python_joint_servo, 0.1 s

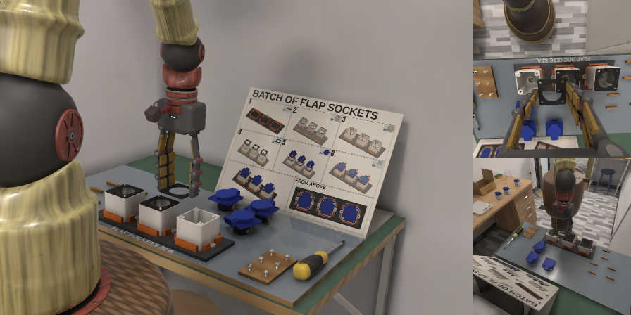R joints -22 17 35 91 1 37 21, 546 208 128, 0 1 -100, 0 100 1, 62. Torso joints 279. Camera -309 -507 559, 79 53 -31, 57 -82 5
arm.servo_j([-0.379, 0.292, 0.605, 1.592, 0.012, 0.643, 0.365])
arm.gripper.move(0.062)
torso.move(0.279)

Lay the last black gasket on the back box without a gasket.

arm.servo_j([-0.313, 0.251, 0.628, 1.647, -0.001, 0.613, 0.310])
arm.gripper.move(0.058)
